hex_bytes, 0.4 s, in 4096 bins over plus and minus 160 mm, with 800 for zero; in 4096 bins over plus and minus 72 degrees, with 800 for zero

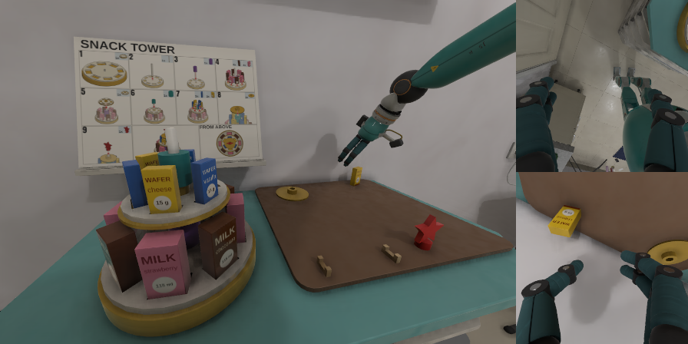R 309 131 570, -22 84 50, -73 20 -65, 52, tips 0 -35 145, 12 34 146, -12 34 147. L -384 -58 -111, 0 100 0, 82 0 57, 126, tips 0 75 145, 12 -74 147, -12 -74 147. Base. Head -35 18. Camera 264, 0 31 95, 100 0 0

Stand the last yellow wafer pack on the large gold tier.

90F4D79037B3791951961800800800800800800800800800800800800800800800000800800800800800800800800800800800800800800
